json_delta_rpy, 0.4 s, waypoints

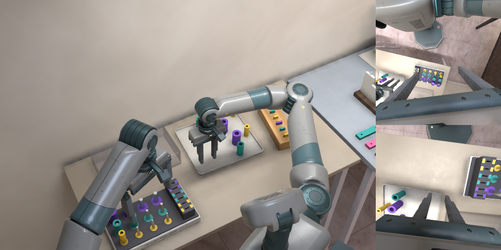R 525 -298 132, 0 0 -100, 41 91 0, 43. L 369 132 488, 0 0 -100, 0 100 0, 128. Base. Camera -198 573 1550, 46 -49 -74, -76 -65 -4

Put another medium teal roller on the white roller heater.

{"right": {"position": {"x": -26.4, "y": -169.8, "z": -22.4}, "rotation": {"roll": -0.4, "pitch": 0.1, "yaw": 0.0}}, "left": {"position": {"x": 0.0, "y": -0.2, "z": 0.0}}, "base": {"forward": -0.1, "left": 0.0, "turn_left": 0.0}}
